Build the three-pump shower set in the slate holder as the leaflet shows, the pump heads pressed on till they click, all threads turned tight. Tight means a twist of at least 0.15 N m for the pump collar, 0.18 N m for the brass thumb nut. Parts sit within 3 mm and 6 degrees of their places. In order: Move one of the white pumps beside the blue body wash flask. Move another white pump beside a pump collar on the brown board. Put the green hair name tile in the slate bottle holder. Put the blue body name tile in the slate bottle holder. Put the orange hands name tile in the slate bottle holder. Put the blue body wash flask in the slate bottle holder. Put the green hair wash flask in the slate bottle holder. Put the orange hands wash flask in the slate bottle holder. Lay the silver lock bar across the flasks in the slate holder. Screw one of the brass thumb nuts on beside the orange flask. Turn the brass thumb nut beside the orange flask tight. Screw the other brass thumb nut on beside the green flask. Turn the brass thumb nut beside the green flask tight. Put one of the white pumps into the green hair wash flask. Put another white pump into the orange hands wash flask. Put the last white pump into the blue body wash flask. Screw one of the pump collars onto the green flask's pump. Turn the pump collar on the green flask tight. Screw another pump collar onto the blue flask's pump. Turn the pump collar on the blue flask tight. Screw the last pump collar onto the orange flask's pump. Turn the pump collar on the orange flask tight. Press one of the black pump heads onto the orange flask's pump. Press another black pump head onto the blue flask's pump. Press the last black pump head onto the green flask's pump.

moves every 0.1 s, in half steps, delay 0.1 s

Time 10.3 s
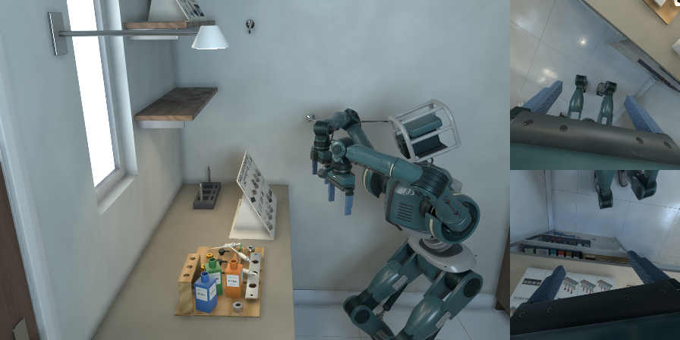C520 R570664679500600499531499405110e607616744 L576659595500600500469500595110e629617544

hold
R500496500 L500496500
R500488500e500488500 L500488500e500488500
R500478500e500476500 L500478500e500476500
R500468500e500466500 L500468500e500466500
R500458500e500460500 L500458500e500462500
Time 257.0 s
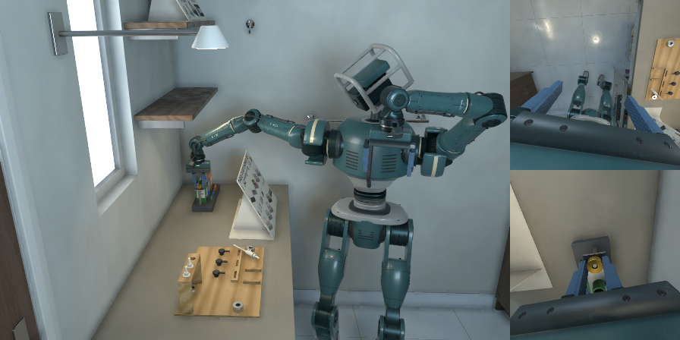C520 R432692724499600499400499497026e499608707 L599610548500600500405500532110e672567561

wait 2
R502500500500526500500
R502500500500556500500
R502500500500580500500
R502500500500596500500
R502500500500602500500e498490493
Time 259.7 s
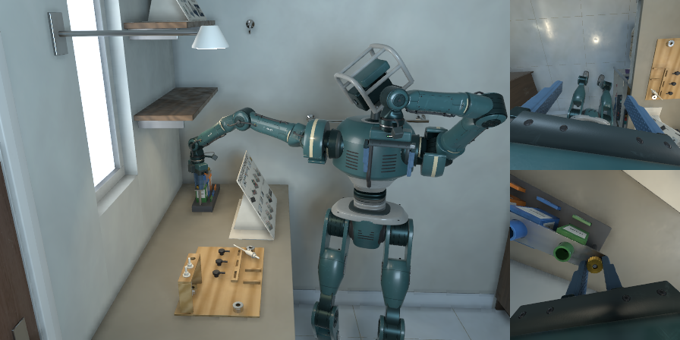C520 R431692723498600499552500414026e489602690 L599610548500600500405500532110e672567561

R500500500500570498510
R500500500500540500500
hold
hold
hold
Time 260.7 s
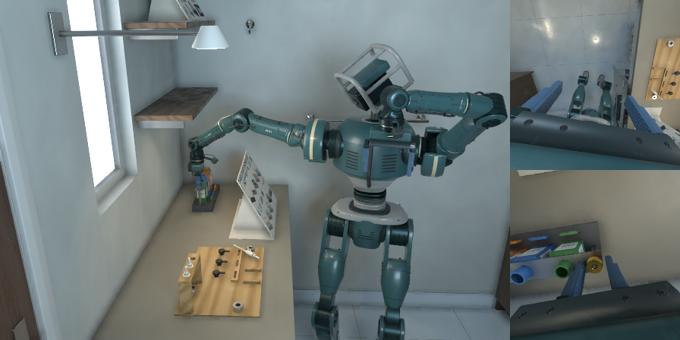C520 R431692723499600499504499400036e488602688 L599610548500600500405500532110e672567561

R500500500500446500500e507498514
R500500500500422500500
R502500500500406500500
R502500500500398500500
R500498498500396500500
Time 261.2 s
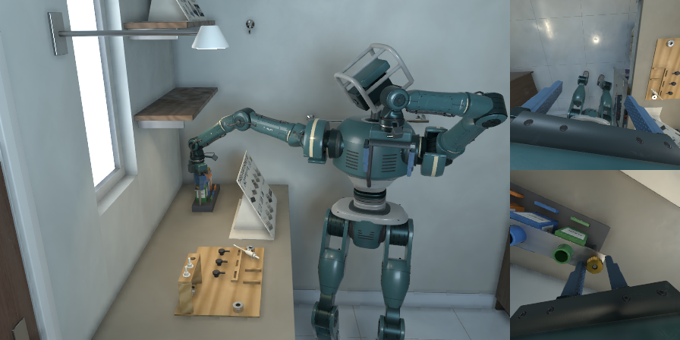C520 R431692723499600499563500422036e489602691 L599610548500600500405500532110e672567561

R500500500500398500500
R502500500500398500500
R502500500500396500500
R502500500500396500500
R500500500500398500500
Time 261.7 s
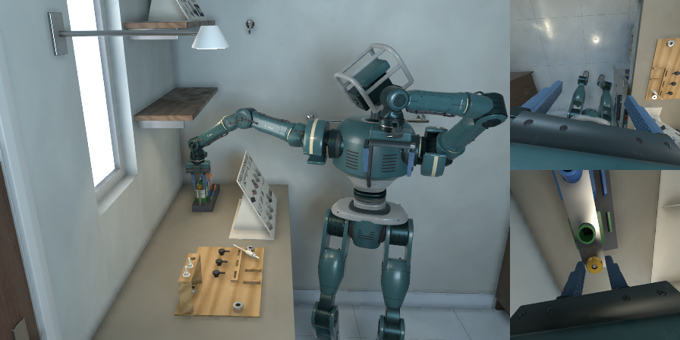C520 R431692723499600499600501507036e491602695 L599610548500600500405500532110e672567561

R500500500500396500500e516502520
R500498500500396500500
R502498500500398500500
R501500502500398502500
R500500502500398502500
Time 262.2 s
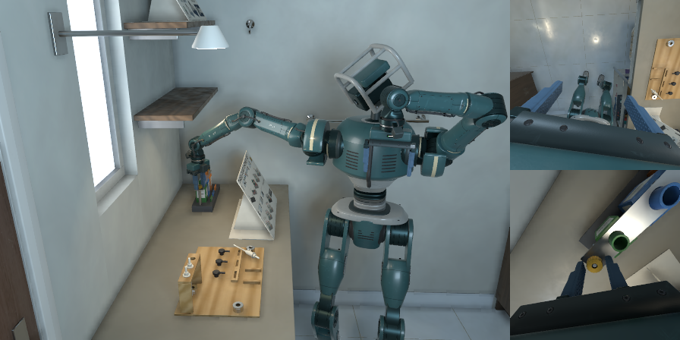C520 R432692723499600500552501586036e494602699 L599610548500600500405500532110e672567561

R500500502500396500500
R500500500500396500500
R500500502500396500500
R500500502500398500500
R498500500500398500500
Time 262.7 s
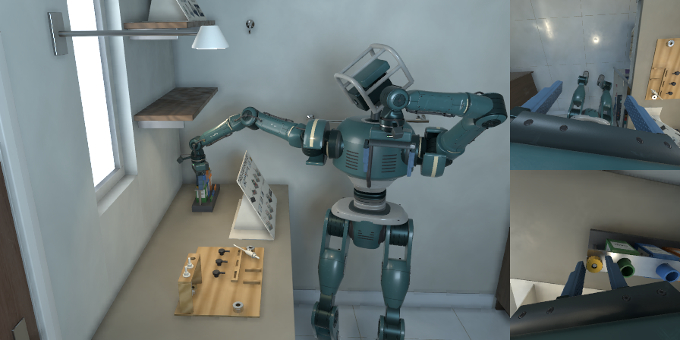C520 R432692724499600499459500591036e496604703 L599610548500600500405500532110e672567561

R498500500500396500500
R500500500500396500500
R500500502500400500500
R500500500500414500500
R498500500500432500495
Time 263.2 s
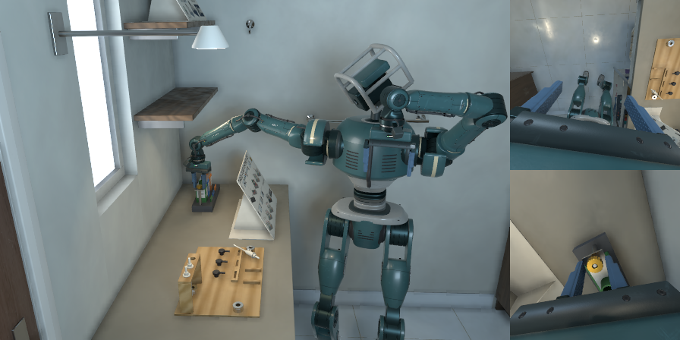C520 R432692724499600499402499521036e498607706 L599610548500600500405500532110e672567561

R498502500500460500500
R500500500500486500495
hold
R500500500500502500495
hold
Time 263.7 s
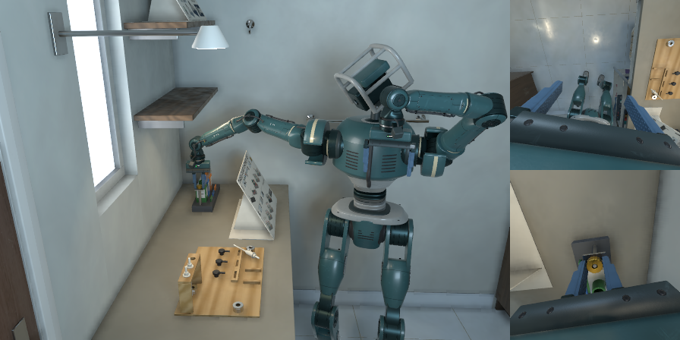C520 R432692724499600499400499496027e499608707 L599610548500600500405500532110e672567561

hold
hold
R500500500500528500500
R500500500500558500500
R502500500500582500500e499494498
R502500500500598500500
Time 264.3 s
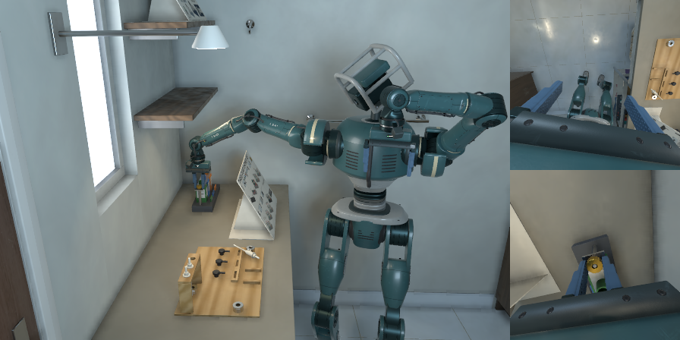C520 R432692724499600499402499518026e498607706 L599610548500600500405500532110e672567561

R502500499500604500500
R502500499500606500500
R500500498500606500500
R500500498500606500500
R500500498500606500500
